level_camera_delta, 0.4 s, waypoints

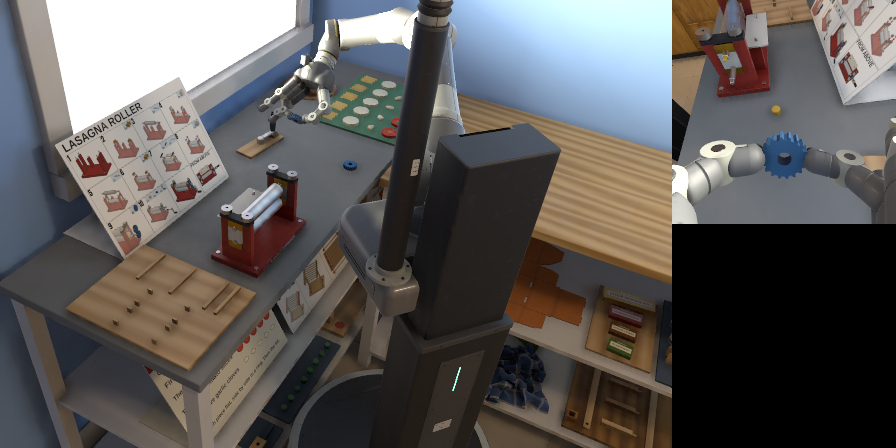R -43 850 1543, -36 63 -69, -82 13 55, 31, tips 0 -28 158, 30 104 173, 0 26 160, -30 99 175. Base. Camera 1870, 5 62 79, 100 -8 0

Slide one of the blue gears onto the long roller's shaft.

R514552372456493537486t500503499i500505496m500494498r500500500 B500500500
